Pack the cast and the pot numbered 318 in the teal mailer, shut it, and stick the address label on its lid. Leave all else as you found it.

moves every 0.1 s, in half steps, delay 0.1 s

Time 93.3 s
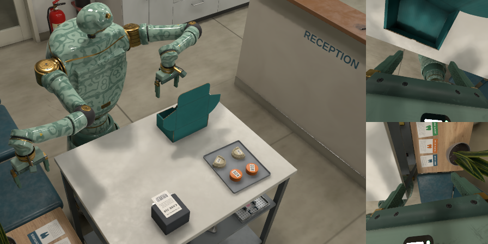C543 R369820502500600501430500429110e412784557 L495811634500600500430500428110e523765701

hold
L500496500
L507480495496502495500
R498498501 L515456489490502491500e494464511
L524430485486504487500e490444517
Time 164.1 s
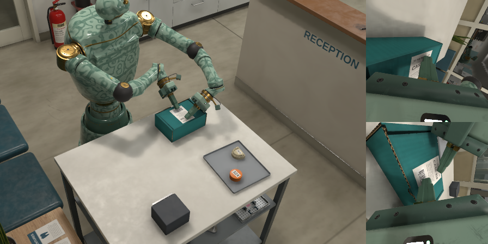C543 R509839637551556435535417456000e445795611 L519840619435556448456417465000e529804717

R500508500
R500508500 L500510500
R500510500
R500510500
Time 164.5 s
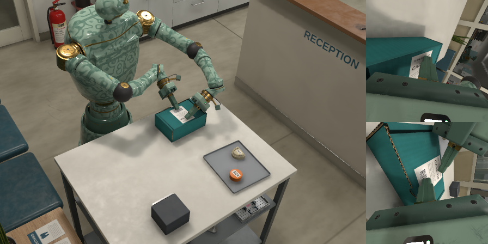C543 R509840637552555435534417456000e444796612 L519840619435555448457417466000e529804716

L498512501
hold
hold
R500496500 L498498501
R499478498 L501480502
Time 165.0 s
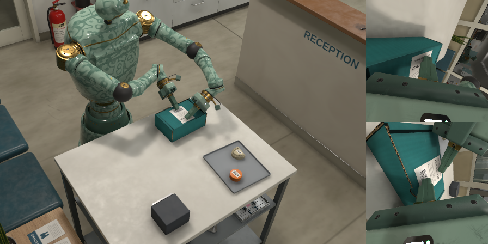C543 R509840637552555434534417457000e444796612 L519840619435555448457417466000e529805716

R492452492 L507452506
R483432490500500500540 L513430514500502500540
R472426481500500500540e492440471 L523426523500502500540
R467430473500500500540e487416464 L532432528500500500540
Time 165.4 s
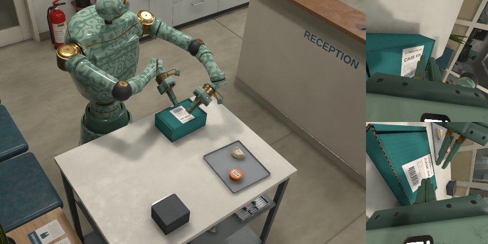C543 R507829635552556435535417456016e444791609 L521829621435556449456417465025e531800718

R463434470500502500540e483408466 L535434531500500500540e509474516
R463438470500502500540e479408472 L532438530500500500540e507486510
R470452476500502500540e480430480 L527452523500500500531e505488507
R480468485 L517468514
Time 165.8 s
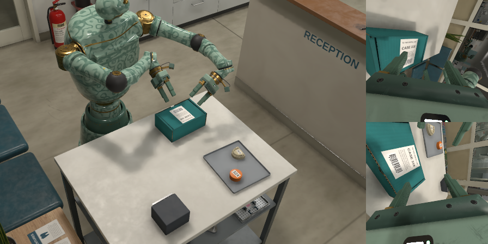C543 R499815629552556435534417456095e440773601 L529816627435556448456417465105e533794721

R491482493 L508484508
hold
hold
hold
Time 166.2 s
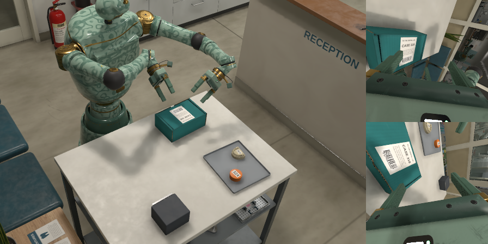C543 R497812628552556435534417456110e438768600 L531813629435556448456417465110e534793722

hold
hold
hold
hold
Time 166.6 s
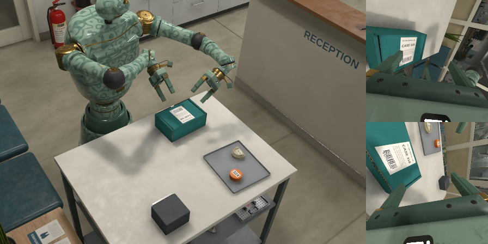C543 R497812628552556435534417456110e438767600 L530813629435556448456417465110e534793722

hold
hold
hold
hold
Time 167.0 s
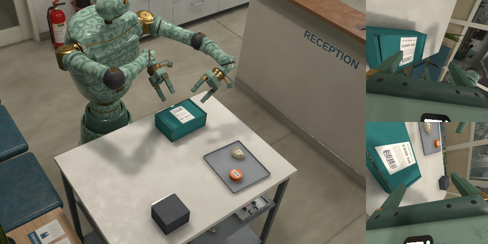C543 R497812628552556435534417456110e438767600 L530813629435556448456417465110e534793722

done
